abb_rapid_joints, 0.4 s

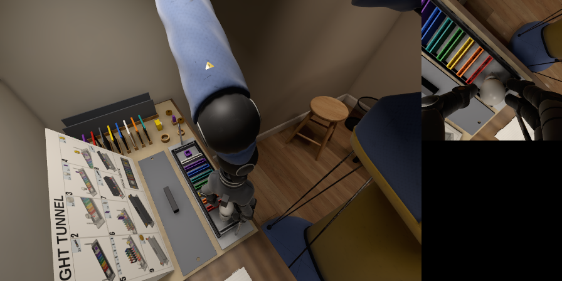R joints 94 30 -116 135 -70 -15 41, 474 -103 101, 1 0 -100, -87 49 0, 48, tips 0 -36 176, 15 34 178, -15 34 178. Torso joints 839. Base. Camera 549 94 663, -9 -62 -78, -99 13 1
MoveAbsJ [93.6,29.9,-116.4,135.2,-70.2,-15.4,41.4], vmax, fine, tool0;
g_MoveTo 47.8;
Set_thumb [0.0,-35.8,176.1];
Set_index [15.2,34.4,178.2];
Set_middle [-15.2,34.5,177.8];
Set_torso [838.8];
Set_base [0.0,0.0,0.0];

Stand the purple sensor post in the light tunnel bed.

MoveAbsJ [95.4,30.3,-115.1,136.4,-71.0,-13.2,42.4], vmax, fine, tool0;
g_MoveTo 47.9;
Set_thumb [0.0,-36.0,176.1];
Set_index [15.2,34.3,178.3];
Set_middle [-15.2,34.6,177.7];
